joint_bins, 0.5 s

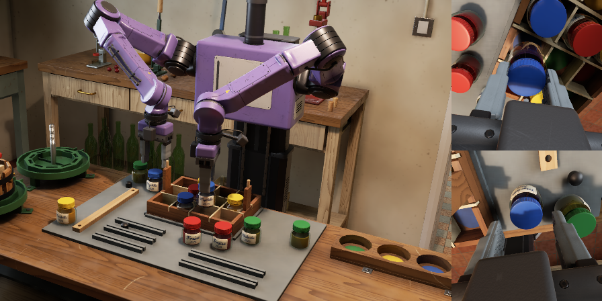R joints 133 44 38 132 83 68 -126, 371 -176 109, 0 0 -100, -4 -100 0, 60. L joints 124 12 46 94 -34 -68 -1, 496 49 132, 0 0 -100, -98 -22 0, 43. Torso joints 743. Base. Camera 1813 606 789, -87 -34 -36, -38 92 6

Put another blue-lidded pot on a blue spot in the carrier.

110 121 123 123 114 112 142 162 113 120 119 125 114 148 126 89 128 128 128 128
